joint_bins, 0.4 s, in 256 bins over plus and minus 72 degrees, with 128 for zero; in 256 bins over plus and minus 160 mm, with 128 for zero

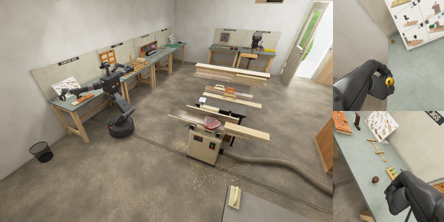R joints 80 104 -70 117 107 -62 -16, 337 -430 1067, 0 0 -100, 88 47 0, 0, tips 21 44 80, 17 48 125, 6 44 75, -10 40 67, -22 38 60. L joints 89 62 -98 65 73 -47 33, 590 532 944, 1 1 -100, -93 -36 -1, 20, tips 14 -28 124, 23 -63 125, 6 -64 125, -10 -43 56, -22 -41 51. Torso joints 321. Base. Camera -1913 1684 2289, 36 -72 -59, -90 -44 -1

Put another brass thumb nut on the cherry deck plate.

128 128 128 128 128 128 128 0 128 128 128 128 128 128 128 128 128 128 128 128 128 128 128 142 138 135 153 128 107 126 13 128 128 128 128 128 128 128 128 128 128 128 128 128 128 128 128 128 128 128
